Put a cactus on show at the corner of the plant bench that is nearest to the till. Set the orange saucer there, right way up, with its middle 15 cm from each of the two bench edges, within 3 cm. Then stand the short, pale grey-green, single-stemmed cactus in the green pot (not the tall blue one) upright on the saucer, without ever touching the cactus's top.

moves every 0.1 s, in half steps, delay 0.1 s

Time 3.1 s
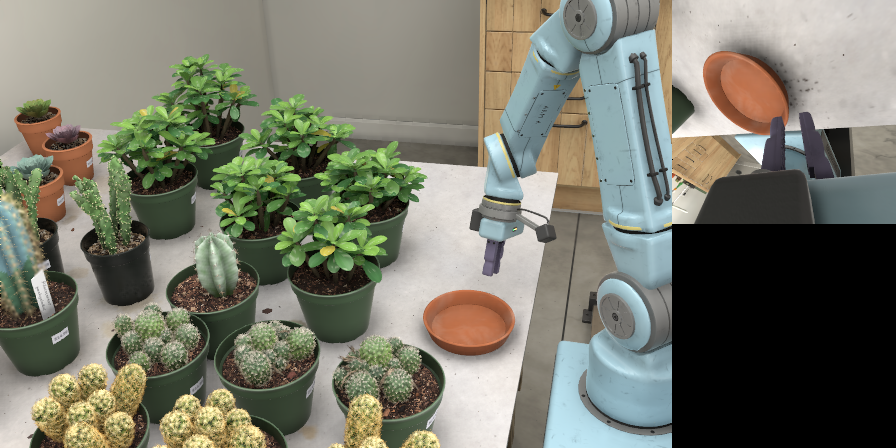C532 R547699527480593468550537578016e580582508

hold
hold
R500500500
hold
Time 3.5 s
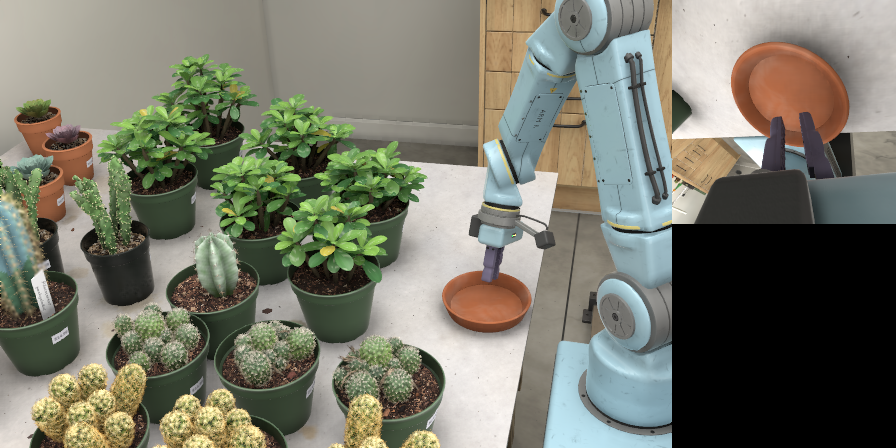C532 R547700526480593469550537578016e580582508

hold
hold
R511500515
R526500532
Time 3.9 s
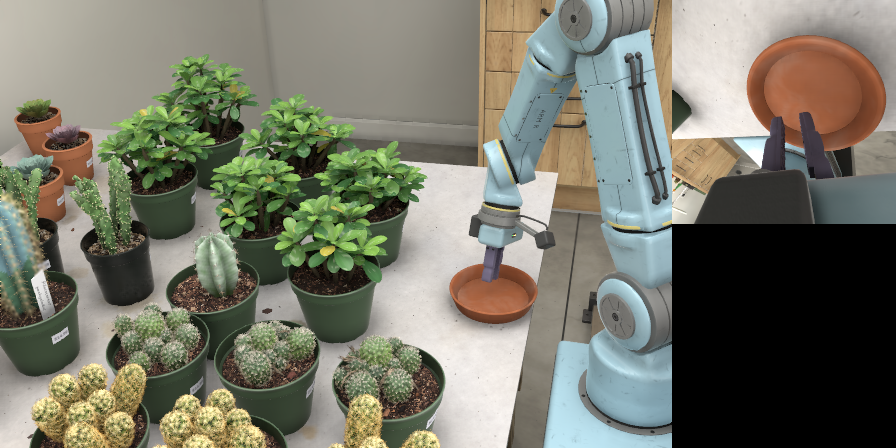C532 R547700526480593469550537578016e580582508

R535500546
R537498549
R531500544
R524500532
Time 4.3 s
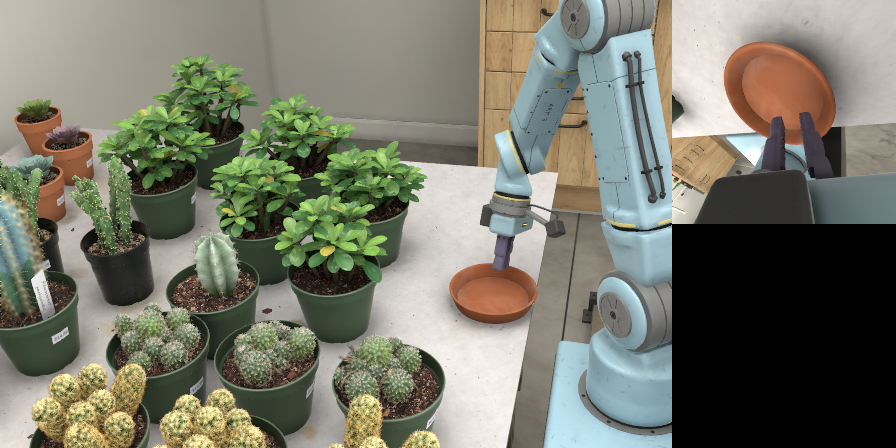C532 R554700535480593469550537578016e582583512

R515500517
hold
hold
hold
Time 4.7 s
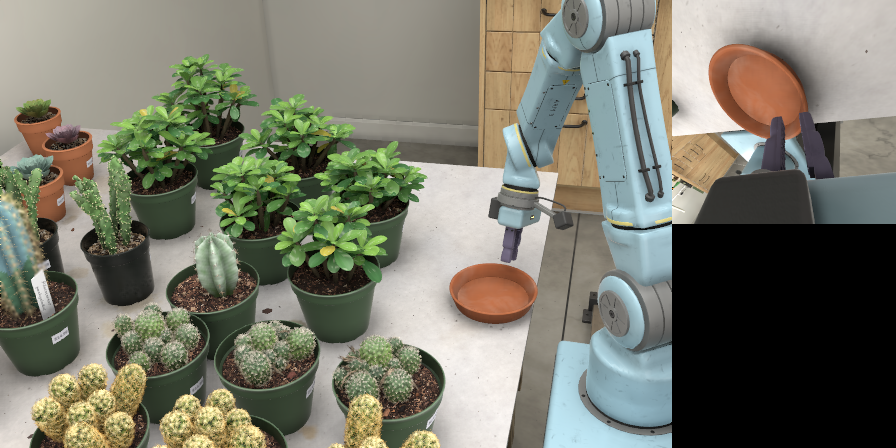C532 R557700540480593469550537578016e583584515

hold
R504516509
R507530514
R504534509
R498528498
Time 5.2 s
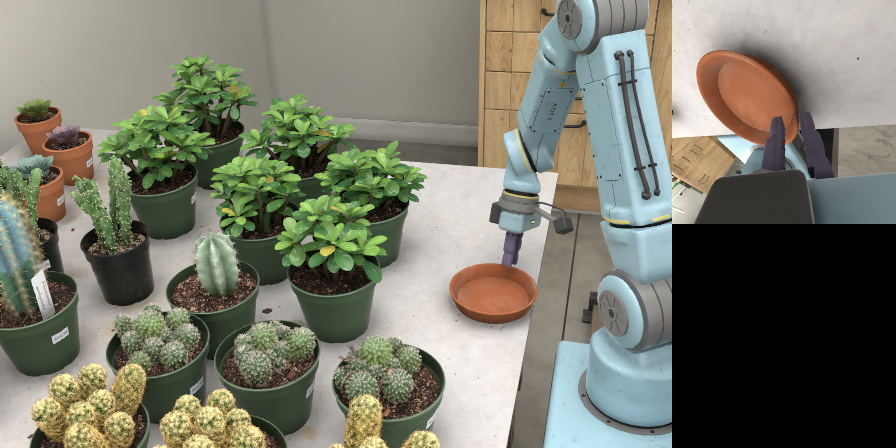C532 R558704542480593469550537578016e582586519

R495526493
R495524493
R497514495
hold
